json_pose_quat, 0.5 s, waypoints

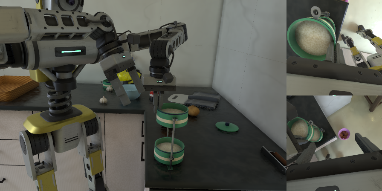R 421 31 294, 44 23 -87, 47 -88 0, 110. L 388 176 202, 1 0 -100, -68 -74 -1, 4. Base. Camera 857 -356 478, -68 67 -31, 69 72 3
{"right": {"position": [0.421, 0.031, 0.294], "rotation": [0.061, -0.938, -0.234, -0.249], "gripper": 0.110}, "left": {"position": [0.388, 0.176, 0.202], "rotation": [0.003, -0.932, 0.363, -0.005], "gripper": 0.004}, "base": [0.000, 0.000, 0.000]}

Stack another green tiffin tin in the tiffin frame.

{"right": {"position": [0.421, 0.031, 0.295], "rotation": [0.061, -0.938, -0.234, -0.250]}, "left": {"position": [0.388, 0.176, 0.194], "rotation": [0.004, -0.932, 0.364, -0.005], "gripper": 0.000}}
